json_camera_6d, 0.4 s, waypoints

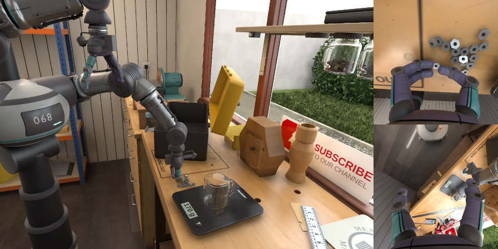R -186 -96 511, -3 93 37, 46 -31 83, 83, tips 0 -50 96, 8 49 97, -8 49 97. L -35 188 781, -3 93 37, 31 36 -88, 5, tips 0 9 84, 8 -8 84, -8 -8 84. Camera 462, 3 -93 -37
{"right": {"position": [-0.186, -0.096, 0.511], "rotation": [-0.888, -0.194, 0.417, 0.459, -0.315, 0.831], "gripper": 0.083, "thumb": [0.000, -0.050, 0.096], "index": [0.008, 0.049, 0.097], "middle": [-0.008, 0.049, 0.097]}, "left": {"position": [-0.035, 0.188, 0.781], "rotation": [0.952, -0.085, 0.295, 0.305, 0.359, -0.882], "gripper": 0.005, "thumb": [0.000, 0.009, 0.084], "index": [0.008, -0.008, 0.084], "middle": [-0.008, -0.008, 0.084]}}

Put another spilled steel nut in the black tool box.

{"right": {"position": [-0.186, -0.096, 0.511], "rotation": [-0.888, -0.194, 0.417, 0.459, -0.315, 0.831], "gripper": 0.083, "thumb": [0.000, -0.050, 0.096], "index": [0.008, 0.049, 0.097], "middle": [-0.008, 0.049, 0.097]}, "left": {"position": [-0.036, 0.187, 0.779], "rotation": [0.952, -0.085, 0.295, 0.305, 0.359, -0.882], "gripper": 0.003, "thumb": [0.000, 0.007, 0.083], "index": [0.008, -0.008, 0.084], "middle": [-0.008, -0.007, 0.084]}}
